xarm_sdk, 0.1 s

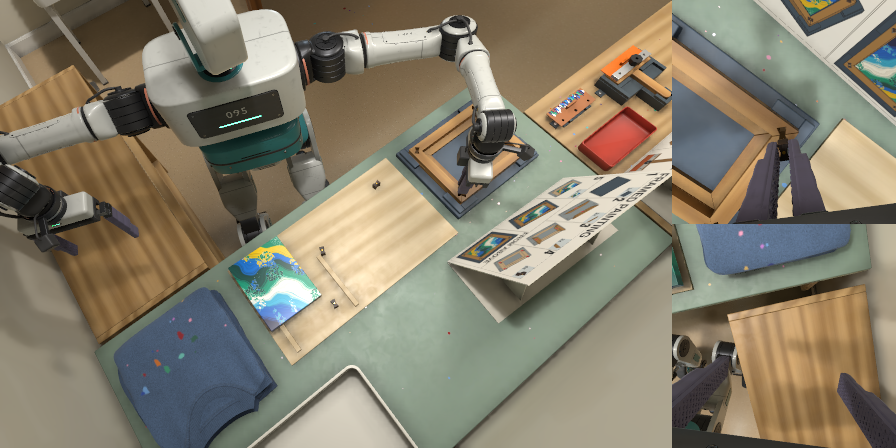R 310 -370 207, 0 0 -100, 0 -100 0, 128. L 393 490 93, 0 0 -100, 91 -41 0, 12. Base. Camera 764 84 1027, -37 6 -93, 29 95 -5
right.set_servo_cartesian([310.0, -369.9, 206.5, -180.0, 0.0, -0.1])
right.set_gripper_position(850)
left.set_servo_cartesian([393.0, 489.7, 93.2, -179.9, 0.1, 65.6])
left.set_gripper_position(79)
base.move(0.0, 0.0, 0.0)

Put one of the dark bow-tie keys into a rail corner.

right.set_servo_cartesian([310.1, -369.8, 206.6, -180.0, 0.0, -0.1])
left.set_servo_cartesian([394.5, 495.0, 77.0, -180.0, 0.0, 65.2])
left.set_gripper_position(0)
